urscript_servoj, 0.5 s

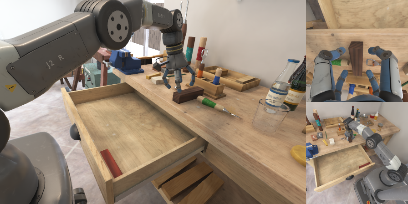R joints -19 59 35 -14 75 -22, 575 139 952, 25 -15 -96, 72 69 8, 74, tips 0 -44 123, 43 0 123, 0 43 123, -43 0 123. Torso joints 175. Camera 132 -266 1177, 54 70 -47, 81 -58 7
servoj([-0.3344, 1.0330, 0.6116, -0.2366, 1.3104, -0.3781])
rq_move(106)
set_thumb([0.000, -0.044, 0.123])
set_index([0.043, 0.000, 0.123])
set_middle([0.000, 0.043, 0.123])
set_ring([-0.043, 0.000, 0.123])
set_torso([0.175])

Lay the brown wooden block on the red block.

servoj([-0.3067, 1.1372, 0.5455, -0.2222, 1.2667, -0.4041])
rq_move(104)
